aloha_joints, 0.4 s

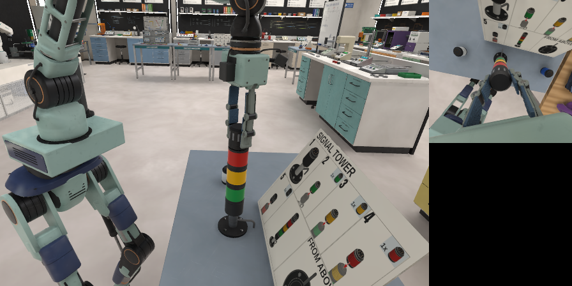R joints 0 28 15 81 -8 71 -40, 561 98 286, 0 0 -100, 83 -56 0, 48. Torso joints 371. Base. Camera 772 -422 524, -42 80 -43, 88 48 3
[0.000, 0.495, 0.264, 1.421, -0.131, 1.241, -0.695, 0.35, 0.371, 0.000, 0.000, 0.000]

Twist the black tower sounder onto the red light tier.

[-0.099, 0.491, 0.126, 1.422, -0.065, 1.231, -0.053, 0.27, 0.371, 0.000, 0.000, 0.000]
